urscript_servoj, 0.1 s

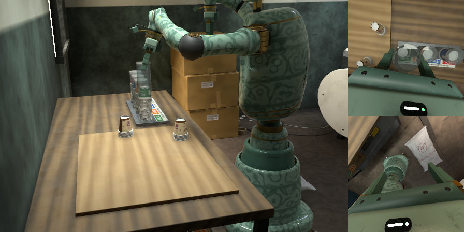R joints 146 63 -103 126 -100 125 -159, 350 -264 327, 0 0 -100, 0 -100 0, 110. L joints 98 54 -71 108 123 -136 118, 533 316 245, 28 22 -93, 35 -93 -12, 61. Torso joints 274. Base. Camera 22 1720 519, 25 -92 -31, -97 -26 -2
servoj([2.5480, 1.0930, -1.8009, 2.2049, -1.7530, 2.1760, -2.7824]) # right
rq_move(0) # right
servoj([1.7150, 0.9359, -1.2429, 1.8768, 2.1502, -2.3691, 2.0641]) # left
rq_move(112) # left
set_torso([0.274])
set_base([0.000, 0.000, 0.0000])

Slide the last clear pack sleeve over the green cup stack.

servoj([1.6539, 0.9766, -1.1876, 1.8991, 2.0958, -2.3004, 2.0073]) # left
rq_move(113) # left
